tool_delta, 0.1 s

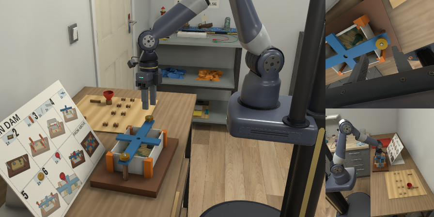R -45 482 1083, 1 99 -14, 41 12 91, 50. Base. Camera 1492, 0 42 91, 100 -1 0

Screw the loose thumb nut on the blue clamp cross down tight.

R501501502490503473500 B500500500
